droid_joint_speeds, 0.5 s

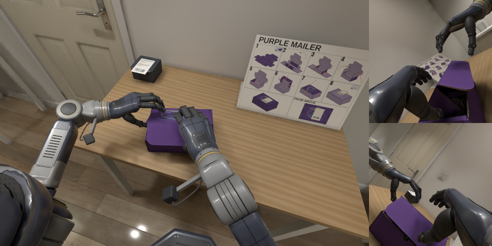R joints 12 1 -63 127 -25 -52 21, 394 84 968, 57 35 -74, 63 39 67, 80, tips 15 -1 125, 21 94 126, 4 94 125, -13 94 122, -28 96 106. L joints 83 38 -72 91 113 -71 -73, 467 202 917, 32 -63 -71, -35 62 -70, 76, tips 15 -1 124, 21 -93 125, 4 -92 125, -12 -93 121, -28 -94 107. Torso joints 530. Base. Head 12 52. Camera 106 17 1384, 60 13 -79, 21 -98 0

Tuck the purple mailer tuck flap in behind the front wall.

[0.09, -0.18, 0.02, -0.07, 0.03, 0.22, -0.14, 0.16, 0.000, 0.000, 0.000, 0.000, 0.000, 0.000, 0.000, 0.000, 0.000, 0.000, 0.000, 0.000, 0.000, 0.000, 0.000, -0.01, -0.06, -0.02, -0.09, -0.04, -0.02, -0.11, 0.21, 0.000, 0.000, 0.000, 0.000, 0.000, 0.000, 0.000, 0.000, 0.000, 0.000, 0.000, 0.000, 0.000, 0.000, 0.000, 0.002, 0.000, 0.000, 0.000, 0.00, 0.00]
